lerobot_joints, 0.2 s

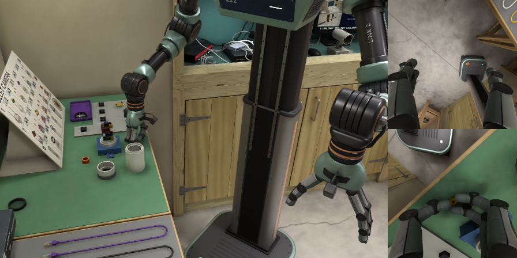R joints -26 20 99 20 -71 -10, 264 -341 839, 3 1 -100, 97 22 3, 0, tips 0 -10 129, 12 12 130, -12 2 128. L joints 18 27 96 29 -114 93, 489 383 1088, 0 0 -100, 0 -100 0, 126, tips 0 75 145, 12 -74 147, -12 -74 147. Torso joints 931. Base. Camera 1096 472 1627, -70 -48 -53, -58 82 3
{"right_j1.pos": -26.1, "right_j2.pos": 20.4, "right_j3.pos": 98.9, "right_j4.pos": 19.6, "right_j5.pos": -70.6, "right_j6.pos": -9.8, "right_grip.pos": 0, "right_thumb_x.pos": 0.0, "right_thumb_y.pos": -10.4, "right_thumb_z.pos": 129.0, "right_index_x.pos": 11.5, "right_index_y.pos": 12.2, "right_index_z.pos": 130.4, "right_middle_x.pos": -11.5, "right_middle_y.pos": 1.9, "right_middle_z.pos": 128.5, "left_j1.pos": 18.4, "left_j2.pos": 27.4, "left_j3.pos": 96.4, "left_j4.pos": 28.6, "left_j5.pos": -114.0, "left_j6.pos": 93.2, "left_grip.pos": 100, "left_thumb_x.pos": 0.0, "left_thumb_y.pos": 75.1, "left_thumb_z.pos": 145.4, "left_index_x.pos": 11.5, "left_index_y.pos": -74.1, "left_index_z.pos": 146.5, "left_middle_x.pos": -11.5, "left_middle_y.pos": -74.1, "left_middle_z.pos": 146.5, "t1.pos": 930.6, "forward.pos": 0.0, "left.pos": 0.0, "turn_left.pos": 0.0}

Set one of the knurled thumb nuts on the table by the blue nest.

{"right_j1.pos": -26.0, "right_j2.pos": 20.4, "right_j3.pos": 98.7, "right_j4.pos": 19.6, "right_j5.pos": -70.6, "right_j6.pos": -9.8, "right_grip.pos": 3, "right_thumb_x.pos": 0.0, "right_thumb_y.pos": -12.9, "right_thumb_z.pos": 129.0, "right_index_x.pos": 11.5, "right_index_y.pos": 14.7, "right_index_z.pos": 130.4, "right_middle_x.pos": -11.5, "right_middle_y.pos": 4.4, "right_middle_z.pos": 128.5, "left_j1.pos": 18.4, "left_j2.pos": 27.4, "left_j3.pos": 96.4, "left_j4.pos": 28.6, "left_j5.pos": -114.1, "left_j6.pos": 93.2, "left_grip.pos": 100, "left_thumb_x.pos": 0.0, "left_thumb_y.pos": 75.2, "left_thumb_z.pos": 145.4, "left_index_x.pos": 11.5, "left_index_y.pos": -74.1, "left_index_z.pos": 146.5, "left_middle_x.pos": -11.5, "left_middle_y.pos": -74.1, "left_middle_z.pos": 146.5, "t1.pos": 930.5, "forward.pos": 0.0, "left.pos": -0.2, "turn_left.pos": 0.0}
